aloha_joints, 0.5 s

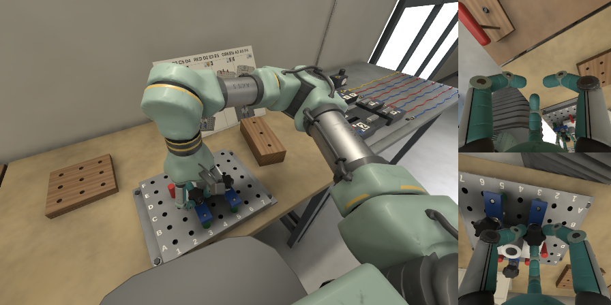R joints 95 21 -76 124 -121 125 162, 356 -50 109, 0 0 -100, 20 98 0, 31, tips 0 -23 146, 20 12 146, -21 11 146. L joints 134 76 -102 113 -130 150 -11, 342 427 214, 0 0 -100, 98 19 0, 30, tips 0 23 133, 20 -12 132, -20 -12 132. Torso joints 248. Base. Head -22 43. Camera 102 -29 469, 68 -27 -68, -37 -93 0
[2.333, 1.330, -1.776, 1.966, -2.273, 2.626, -0.197, 0.21, 0.000, 0.023, 0.133, 0.020, -0.012, 0.132, -0.020, -0.012, 0.132, 1.661, 0.372, -1.334, 2.160, -2.118, 2.179, 2.821, 0.22, 0.000, -0.023, 0.146, 0.020, 0.012, 0.146, -0.021, 0.011, 0.146, 0.248, 0.000, 0.000, 0.000, -0.382, 0.750]

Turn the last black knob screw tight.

[2.333, 1.330, -1.776, 1.966, -2.273, 2.626, -0.197, 0.21, 0.000, 0.023, 0.133, 0.019, -0.011, 0.132, -0.020, -0.012, 0.132, 1.711, 0.379, -1.390, 2.159, -2.050, 2.090, 2.382, 0.29, 0.000, -0.029, 0.147, 0.025, 0.014, 0.146, -0.026, 0.015, 0.147, 0.249, 0.000, 0.000, 0.000, -0.381, 0.750]
